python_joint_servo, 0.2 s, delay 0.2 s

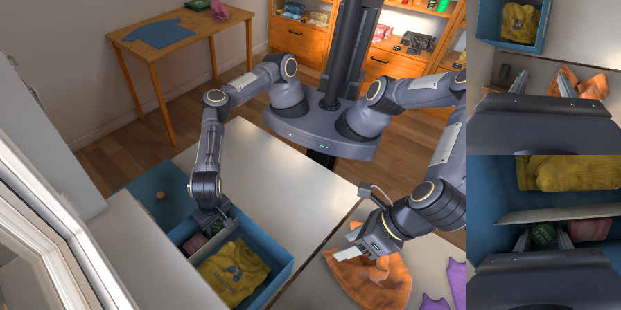R joints 10 85 63 42 -83 87 -45, 659 -111 19, -2 0 -100, 97 -25 -2, 49. L joints 22 42 24 63 -9 69 -104, 617 246 201, 16 -45 -88, -96 11 -24, 60. Torso joints 505. Base. Camera 977 216 814, -55 -41 -72, -54 84 -6
right.servo_j([0.177, 1.482, 1.104, 0.727, -1.455, 1.525, -0.793])
right.gripper.move(0.049)
left.servo_j([0.383, 0.742, 0.419, 1.093, -0.154, 1.196, -1.815])
left.gripper.move(0.060)
torso.move(0.505)
base.move(0.000, 0.000, 0.000)

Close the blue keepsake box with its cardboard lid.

right.servo_j([0.174, 1.475, 1.105, 0.724, -1.451, 1.532, -0.794])
right.gripper.move(0.058)
